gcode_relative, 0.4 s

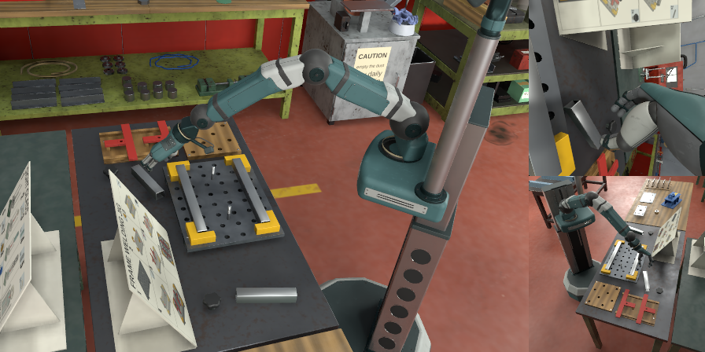R 752 286 128, 44 -32 -84, 46 88 -9, 47, tips 15 16 124, 24 78 125, 7 78 126. Base. Camera 2 1487 1196, 25 -75 -61, -92 -38 10

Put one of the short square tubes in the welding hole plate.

G91 G1 X0.0 Y0.0 Z0.0 A0.0 B0.0 C0.0 S47.3
M100 (base) 27.6 0.0 0.2
